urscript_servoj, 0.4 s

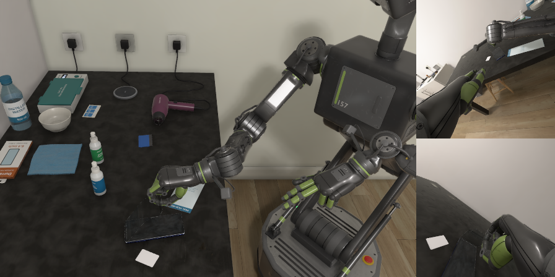R joints 46 8 -35 74 -30 -70 64, 705 -182 94, 52 -24 -82, 71 -41 57, 0, tips 18 40 107, 19 50 107, 6 45 62, -10 43 56, -22 42 51. L joints 80 53 -83 140 44 -74 70, 397 100 126, 12 -8 -99, -92 37 -14, 30, tips 55 -104 74, 27 -143 97, 5 -154 102, -10 -38 59, -24 -37 55. Torso joints 303. Camera 1026 374 811, -53 -59 -61, -76 65 3
servoj([0.8047, 0.1349, -0.6135, 1.2989, -0.5275, -1.2260, 1.1091]) # right
rq_move(255) # right
set_thumb([0.018, 0.040, 0.107]) # right
set_index([0.019, 0.050, 0.107]) # right
set_middle([0.006, 0.045, 0.062]) # right
set_ring([-0.010, 0.043, 0.056]) # right
set_little([-0.022, 0.042, 0.051]) # right
servoj([1.3913, 0.9164, -1.4513, 2.4408, 0.7660, -1.2928, 1.2231]) # left
rq_move(176) # left
set_thumb([0.055, -0.104, 0.074]) # left
set_index([0.027, -0.143, 0.097]) # left
set_middle([0.005, -0.154, 0.102]) # left
set_ring([-0.010, -0.038, 0.059]) # left
set_little([-0.024, -0.037, 0.055]) # left
set_torso([0.303])

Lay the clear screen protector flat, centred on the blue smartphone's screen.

servoj([0.7772, 0.1119, -0.5716, 1.3245, -0.4182, -1.3059, 1.0324]) # right
set_thumb([0.021, 0.057, 0.095]) # right
set_index([0.022, 0.038, 0.099]) # right
set_ring([-0.011, 0.042, 0.056]) # right
set_little([-0.021, 0.042, 0.051]) # right
servoj([1.3910, 0.9163, -1.4515, 2.4399, 0.7658, -1.2921, 1.2226]) # left
rq_move(175) # left
set_thumb([0.055, -0.104, 0.075]) # left
set_middle([0.004, -0.154, 0.102]) # left
set_little([-0.024, -0.036, 0.055]) # left
